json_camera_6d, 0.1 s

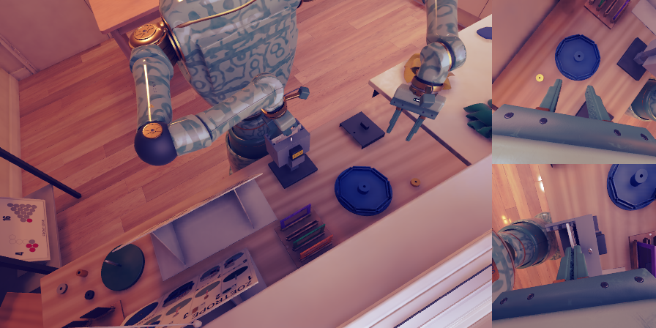R 127 -102 839, 38 38 85, 46 71 -52, 3. L 433 -89 756, -10 76 64, -79 -45 42, 42. Base. Camera 1609, -17 -50 -85
{"right": {"position": [0.127, -0.102, 0.839], "rotation": [0.802, -0.590, -0.094, 0.464, 0.714, -0.524], "gripper": 0.003}, "left": {"position": [0.433, -0.089, 0.756], "rotation": [-0.610, 0.457, -0.647, -0.786, -0.455, 0.419], "gripper": 0.042}, "base": [0.000, 0.000, 0.000]}

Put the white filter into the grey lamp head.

{"right": {"position": [0.128, -0.103, 0.839], "rotation": [0.802, -0.590, -0.093, 0.464, 0.714, -0.524], "gripper": 0.018}, "left": {"position": [0.432, -0.089, 0.756], "rotation": [-0.610, 0.457, -0.647, -0.786, -0.455, 0.419], "gripper": 0.042}, "base": [0.000, 0.000, 0.000]}
